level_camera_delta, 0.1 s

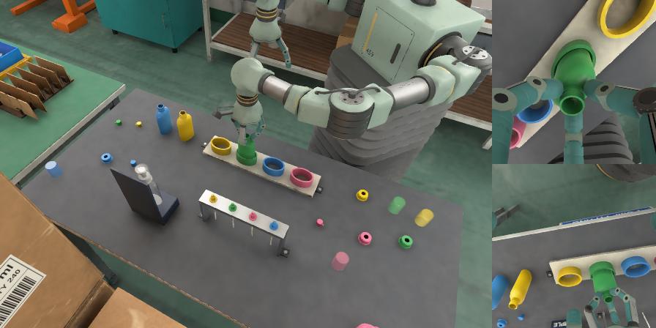R 66 603 900, 0 100 0, 39 0 -92, 142, tips 0 -82 147, 71 41 147, -71 41 147. L 12 736 691, 0 100 0, -71 0 71, 23, tips 0 19 146, 17 -10 145, -17 -10 145. Base. Camera 861, 1 79 62, 100 -1 0

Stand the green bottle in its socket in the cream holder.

R500500500500500500500 L500488500500500500528t500516501i515492501m485492501 B500500500
